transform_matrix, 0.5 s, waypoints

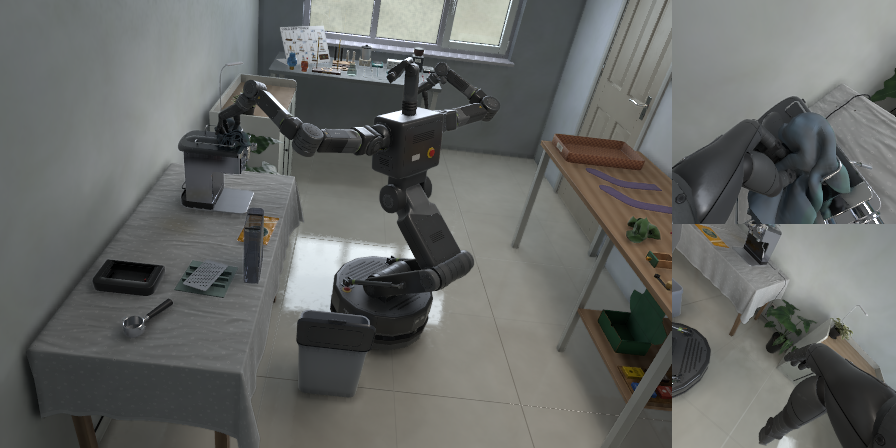R 303 -391 1044, 0 0 -100, 58 82 0, 96, tips 15 -12 123, 21 106 124, 4 106 125, -13 107 122, -28 104 102. L 417 654 1062, 0 1 -100, -70 -71 -1, 4, tips 14 -30 125, 22 -49 125, 3 -49 126, -12 -47 121, -27 -88 110. Base. Camera -1279 1688 1887, 60 -60 -53, -66 -74 10
right matrix: -0.817 0.576 0.003 0.303 0.576 0.817 -0.002 -0.391 -0.004 0.000 -1.000 1.044; gripper: 0.096; thumb: 0.015 -0.012 0.123; index: 0.021 0.106 0.124; middle: 0.004 0.106 0.125; ring: -0.013 0.107 0.122; little: -0.028 0.104 0.102
left matrix: 0.713 -0.701 0.002 0.417 -0.701 -0.713 0.009 0.654 -0.005 -0.008 -1.000 1.062; gripper: 0.004; thumb: 0.014 -0.030 0.125; index: 0.022 -0.049 0.125; middle: 0.003 -0.049 0.126; ring: -0.012 -0.047 0.121; little: -0.027 -0.088 0.110
base: 0.000 0.000 0.000

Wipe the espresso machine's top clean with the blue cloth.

left matrix: 0.714 -0.700 0.001 0.417 -0.700 -0.714 -0.001 0.654 0.002 0.000 -1.000 1.122; gripper: 0.000; thumb: 0.021 -0.078 0.099; index: 0.017 -0.023 0.111; middle: 0.006 -0.034 0.117; ring: -0.012 -0.048 0.121; little: -0.028 -0.087 0.110
